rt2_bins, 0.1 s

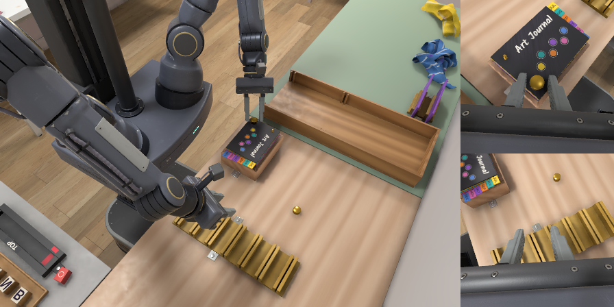R 423 -162 155, 24 56 -79, 92 -39 0, 38. L 323 173 94, 35 -56 -75, -83 -56 2, 31. Base. Camera 626 -473 849, -31 51 -80, 85 52 0

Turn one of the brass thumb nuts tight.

0 128 128 128 128 128 128 167 128 127 128 132 138 138 183 128 128 128
